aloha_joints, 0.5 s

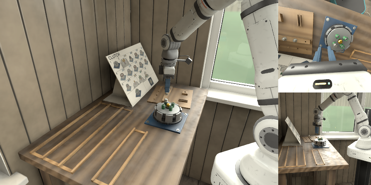R joints 82 23 107 0 50 124, 132 -494 135, -1 0 -100, 42 91 0, 20. Torso joints 504. Base. Camera 540 220 507, -31 -84 -44, -94 34 1
[1.424, 0.400, 1.868, -0.007, 0.871, 2.157, 0.18, 0.504, 0.000, 0.000, 0.000]

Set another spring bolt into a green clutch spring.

[1.524, 0.581, 1.625, -0.001, 0.935, 1.023, 0.18, 0.504, 0.000, 0.000, 0.000]
